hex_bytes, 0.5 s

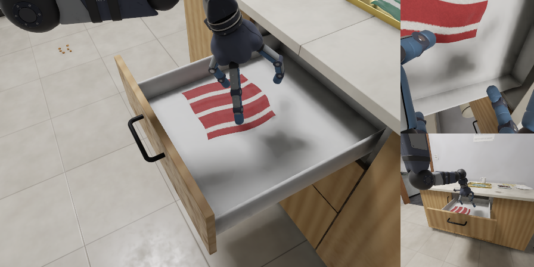R 83 445 517, 35 93 6, 90 -32 -30, 98, tips 0 -60 147, 114 0 129, 0 54 147, -114 0 129. Base. Camera 1204, -5 77 64, 100 6 0

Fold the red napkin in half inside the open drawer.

96A80CA7C9D57884169558008A380080080080080071D801800800800800800800
